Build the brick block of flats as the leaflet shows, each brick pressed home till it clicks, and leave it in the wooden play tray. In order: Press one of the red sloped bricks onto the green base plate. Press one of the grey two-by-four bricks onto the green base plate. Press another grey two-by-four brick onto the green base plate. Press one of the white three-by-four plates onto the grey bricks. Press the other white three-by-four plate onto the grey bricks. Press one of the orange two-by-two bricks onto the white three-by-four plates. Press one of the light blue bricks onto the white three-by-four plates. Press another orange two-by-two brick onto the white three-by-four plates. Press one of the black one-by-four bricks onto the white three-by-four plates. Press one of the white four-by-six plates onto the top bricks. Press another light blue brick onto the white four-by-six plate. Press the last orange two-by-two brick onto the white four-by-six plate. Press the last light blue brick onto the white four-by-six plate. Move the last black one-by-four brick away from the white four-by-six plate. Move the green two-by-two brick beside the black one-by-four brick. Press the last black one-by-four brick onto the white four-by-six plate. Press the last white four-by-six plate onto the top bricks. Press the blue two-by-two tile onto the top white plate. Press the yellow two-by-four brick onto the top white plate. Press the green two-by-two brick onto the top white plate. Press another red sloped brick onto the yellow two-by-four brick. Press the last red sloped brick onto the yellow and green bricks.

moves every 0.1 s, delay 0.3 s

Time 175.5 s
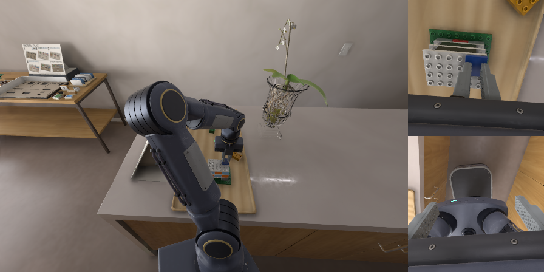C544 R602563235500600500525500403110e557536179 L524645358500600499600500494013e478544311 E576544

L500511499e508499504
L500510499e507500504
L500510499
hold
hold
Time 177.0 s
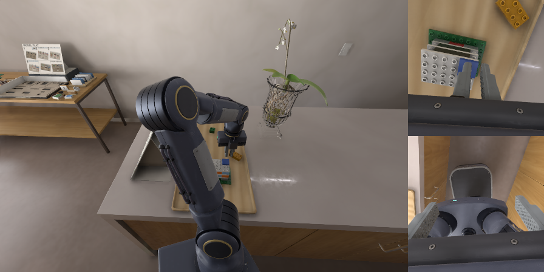C544 R602562235500600500525500403110e557536179 L527640363500600499600500507013e484542312 E576544

L514510522501479500500e577505504
L519518528501473500500e571517516
L518525526500470500500e557524522
L514528520500471499500e543525521
L509526512501477499500
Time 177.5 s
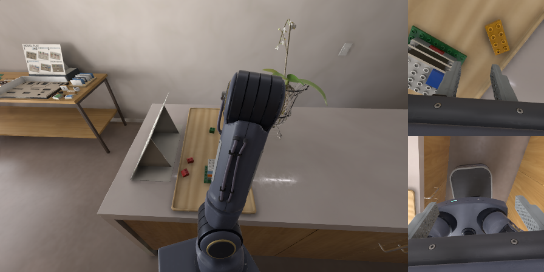C544 R602563235500600500525500403110e556536179 L534643373500600499592501540042e521539312 E576544

L505520505501484499500
L502511501501492499500
L500503499500497500500
hold
hold
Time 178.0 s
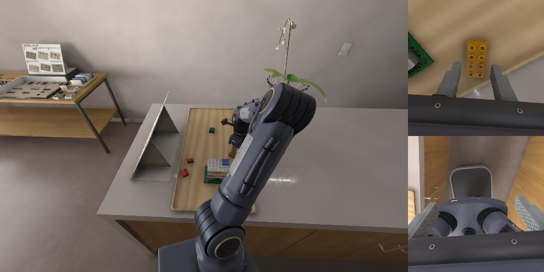C544 R601562235500600500525500403110e556536179 L541658383500600499563501578042e543550322 E576544

L499506498
L499513498
L499517499
L500517499
L499511499
